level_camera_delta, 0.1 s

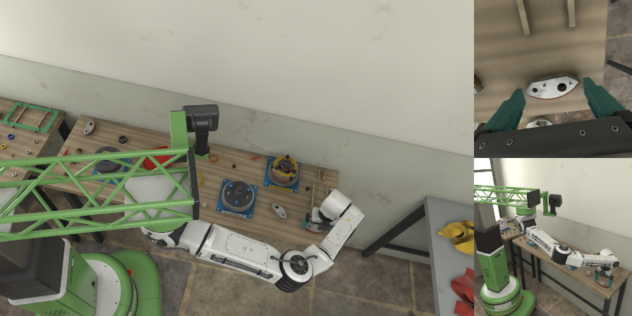R 443 1283 515, 0 100 0, 99 0 -16, 94. Base. Camera 1313, 8 84 54, 100 -10 0

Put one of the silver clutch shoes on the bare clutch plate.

R500511500 B500500500
